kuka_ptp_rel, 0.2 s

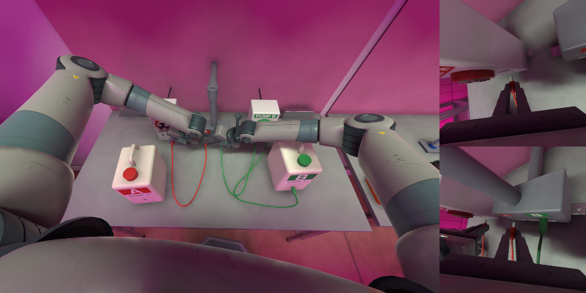R joints 70 15 -109 88 61 -19 85, 596 159 54, 18 72 -68, 10 -70 -71, 14. L joints 83 30 -125 104 55 -91 91, 572 322 56, 20 59 -78, 13 -81 -57, 14. Torso joints 855. Base. Camera 128 13 728, 56 10 -82, 17 -99 0

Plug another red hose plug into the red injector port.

R: PTP_REL {A1 1.27, A2 -0.91, A3 -1.54, A4 -1.76, A5 3.66, A6 1.59, A7 -2.22}
R: GRIP(0.1)
L: PTP_REL {A1 -0.07, A2 -0.51, A3 0.42, A4 -1.69, A5 0.33, A6 0.44, A7 -1.21}
L: GRIP(0.0)
